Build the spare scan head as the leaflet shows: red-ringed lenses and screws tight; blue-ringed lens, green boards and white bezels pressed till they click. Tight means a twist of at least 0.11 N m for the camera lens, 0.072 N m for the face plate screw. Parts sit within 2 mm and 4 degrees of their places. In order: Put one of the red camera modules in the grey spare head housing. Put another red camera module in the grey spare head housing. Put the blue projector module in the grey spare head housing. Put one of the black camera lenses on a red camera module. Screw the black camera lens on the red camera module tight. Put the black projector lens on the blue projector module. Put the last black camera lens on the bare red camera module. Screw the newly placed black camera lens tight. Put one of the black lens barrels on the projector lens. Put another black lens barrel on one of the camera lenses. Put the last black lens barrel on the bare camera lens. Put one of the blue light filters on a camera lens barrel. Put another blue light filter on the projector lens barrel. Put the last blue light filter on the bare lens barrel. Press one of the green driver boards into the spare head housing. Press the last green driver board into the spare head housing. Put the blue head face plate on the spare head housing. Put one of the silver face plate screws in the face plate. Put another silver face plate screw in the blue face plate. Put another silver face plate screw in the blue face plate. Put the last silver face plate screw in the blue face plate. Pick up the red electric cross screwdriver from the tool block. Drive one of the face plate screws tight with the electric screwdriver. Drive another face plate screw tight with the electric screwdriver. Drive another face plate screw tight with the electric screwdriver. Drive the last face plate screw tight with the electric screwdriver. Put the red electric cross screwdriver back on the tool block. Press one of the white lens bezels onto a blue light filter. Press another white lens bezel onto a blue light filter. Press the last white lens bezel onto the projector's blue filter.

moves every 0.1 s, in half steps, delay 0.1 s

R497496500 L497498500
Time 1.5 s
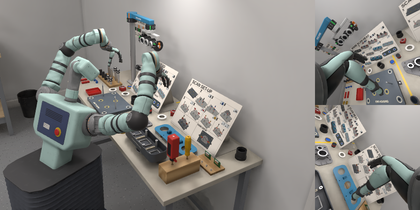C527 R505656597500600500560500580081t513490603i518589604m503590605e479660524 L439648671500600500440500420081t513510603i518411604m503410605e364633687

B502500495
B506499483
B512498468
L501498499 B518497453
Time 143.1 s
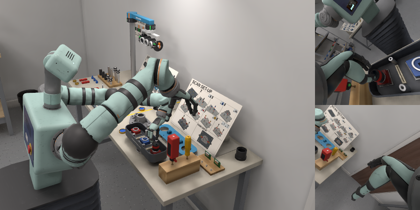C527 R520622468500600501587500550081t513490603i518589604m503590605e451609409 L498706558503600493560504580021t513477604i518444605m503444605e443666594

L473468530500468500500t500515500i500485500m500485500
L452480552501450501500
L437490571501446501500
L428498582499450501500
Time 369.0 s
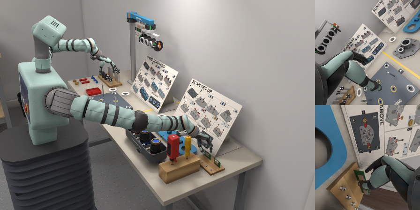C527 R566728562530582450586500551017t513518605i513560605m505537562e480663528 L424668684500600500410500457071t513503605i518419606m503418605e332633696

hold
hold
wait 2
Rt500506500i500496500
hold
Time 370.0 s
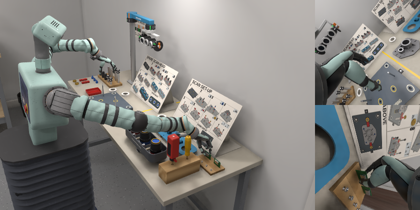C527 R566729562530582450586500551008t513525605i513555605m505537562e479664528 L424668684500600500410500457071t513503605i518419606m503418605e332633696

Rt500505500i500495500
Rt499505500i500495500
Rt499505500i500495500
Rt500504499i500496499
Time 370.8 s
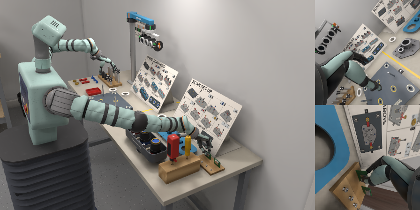C527 R566729562530582450586500551000t513531604i514550605m505537560e479664528 L424668684500600500410500457071t513503605i518419606m503418605e332633696

Rm500500497
hold
R497496497
Rm500500497
R497484497
R497462497
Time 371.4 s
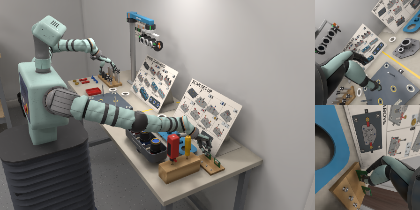C527 R566728562530582450586500551000t513531605i513550605m505537556e479664528 L424668684500600500410500457071t513503605i518419606m503418605e332633696

R484440504503488500500m500500498
R461424511503466500500
R434428517500452500500
R413446523499452501500
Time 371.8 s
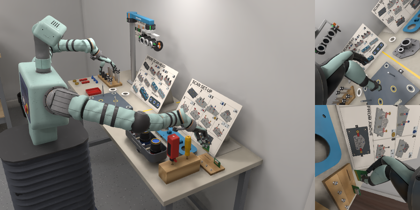C527 R560715564538582457576499565000t513531605i513550605m505537554e482657515 L424668684500600500410500457071t513503605i518419606m503418605e331633696

R402464530500456503500
R401474534501460501500e492472453
R398478534501460501500
R399478532500458503500
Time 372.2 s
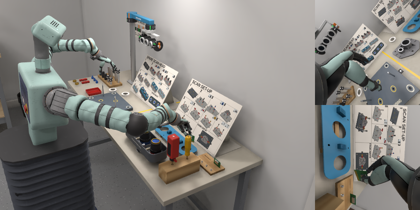C527 R539707571551581472550499587000t513531605i513550605m505537554e480650499 L424668684500600500410500457071t513503605i518419606m503418605e332633696

R399478532500456503500
R399476532500456503500
R399474532499456501500
R399474532500456500500
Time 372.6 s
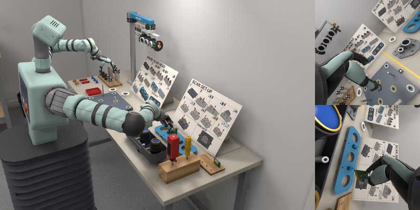C527 R517702579557581489519500598000t513531605i513550605m505537554e478646491 L424668684500600500410500457071t513503605i518419606m503418605e332633696

R402472532501458501500
R402472532500460503500
R402476532500458503500
R399480535500454503500
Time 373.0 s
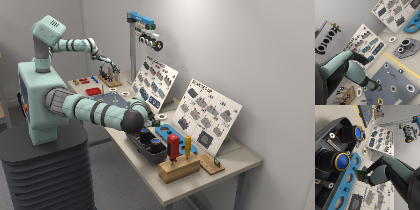C527 R496697587558581507488500599000t513531605i513550605m505537554e477642489 L424668684500600500410500457071t513503605i518419606m503418605e332633696

R412498529501454501500
R434526520501452501500
R458540511500462500500
R483540505500480500500
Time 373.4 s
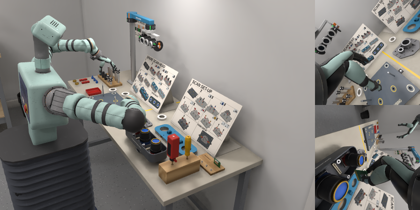C527 R479699593552581526455500589000t513531605i513550605m505537554e478641491 L424668684500600500410500457071t513503605i518419606m503418605e332633696

R494530500
hold
hold
hold
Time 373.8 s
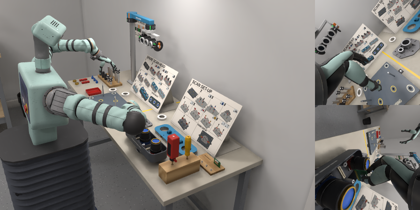C527 R478705593550582529450500587000t513531605i513550605m505537554e478645492 L424668684500600500410500457071t513503605i518419606m503418605e332633696

R499506499
R499514496500502497500
R499522496505502490500
R497530497508500485500
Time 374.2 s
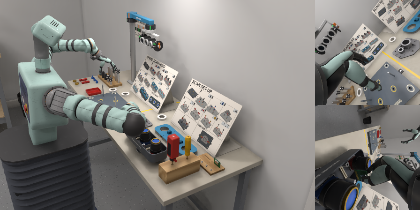C527 R478707593552580529451500587000t513531605i513550605m505537554e478646492 L424668684500600500410500457071t513503605i518419606m503418605e332633696

R496534496509500483500
R494534497509500483500e482554489
R494528497508500485500e483546491
R494518497506500489500e485536492
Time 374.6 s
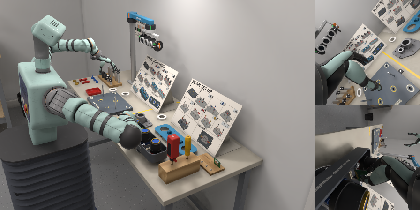C527 R478715593561572534451500587000t513531605i513550605m505537554e475658490 L424668684500600500410500457071t513503605i518419606m503418605e332633696

R497508497505502493500e492520494
Re497506500
hold
hold
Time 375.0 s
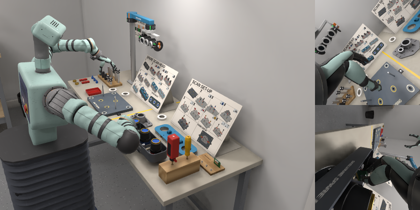C527 R477717592564568536451500587000t513531605i513550605m505537554e473663488 L424668684500600500410500457071t513503605i518419606m503418605e332633696

R499502499
R499504499500498500500
R499506499
R499506499
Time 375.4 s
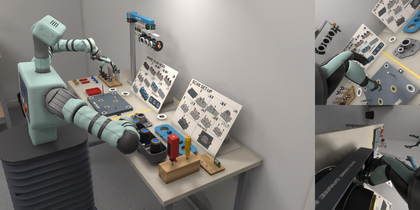C527 R477718592564568536451500587000t513531605i513550605m505537554e473663488 L424668684500600500410500457071t513503605i518419606m503418605e332633696

R496504498499500501500
R493500495497500503500
R492498494498500504500
R493498495497500506500
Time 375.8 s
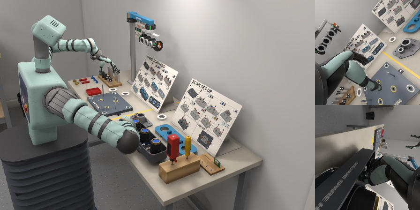C527 R477719592563569535451501587000t513531605i513550605m505537554e473664489 L424668684500600500410500457071t513503605i518419606m503418605e332633696

R499498499494500511500
R503498500492500515500
R504498502491500517500
R506498503491500517500
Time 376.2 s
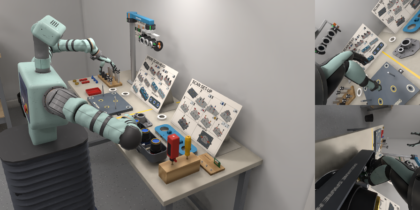C527 R476719592556576532450500587000t513531605i513550605m505537554e475660490 L424668684500600500410500457071t513503605i518419606m503418605e332633696

R504500502492500512500
R503500500495500507500
R501500499498500504500
hold
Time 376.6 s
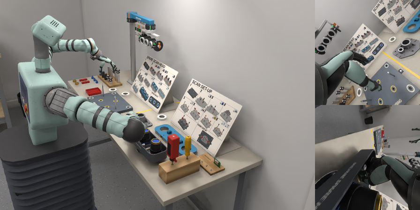C527 R477720593550582528450500587000t513531605i513550605m505537554e478654494 L424668684500600500410500457071t513503605i518419606m503418605e332633696

R499496499
hold
R499498499t502518493i503482493m500501500
R499500499t504530484i506470484
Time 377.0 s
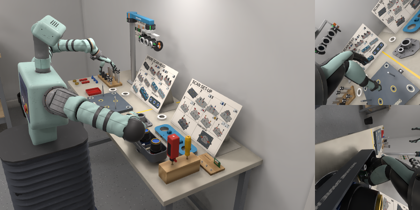C527 R477720593549582528450500587000t513531605i513550605m505537554e478654494 L424668684500600500410500457071t513503605i518419606m503418605e332633696

R499502499500502497500t507540473i509462473
R499504499i509462473
R499506499
R500508497i509461472m500500499
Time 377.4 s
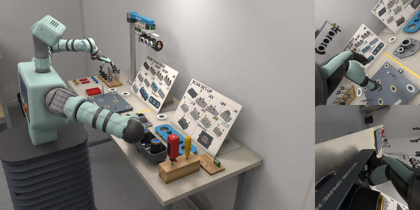C527 R477721593551582528451501587000t512533604i513550605m505538553e477655494 L424668684500600500410500457071t513503605i518419606m503418605e332633696

R500508497
R501510499
R501512499
R501512499
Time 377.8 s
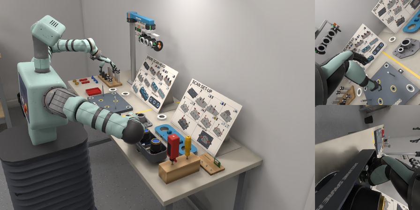C527 R477721593551582528451500587000t512533604i513550605m505538553e477656494 L424668684500600500410500457071t513503605i518419606m503418605e332633696

hold
hold
R501506499t504521490i504477490
R501502499t501500500i500499500
R501500499t500499500i500501500
